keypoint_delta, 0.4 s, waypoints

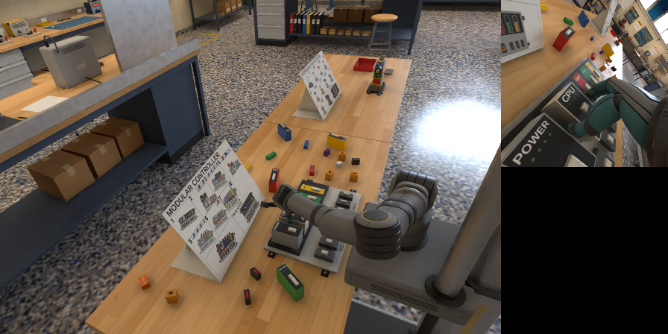R 93 813 785, 0 100 0, 44 0 90, 50, tips 12 8 104, 17 70 105, 3 70 104. Base. Camera 889, -4 60 80, 100 7 0

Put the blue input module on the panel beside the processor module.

R498485502505500501501501493t502504500i501498500m500500501 B500500500
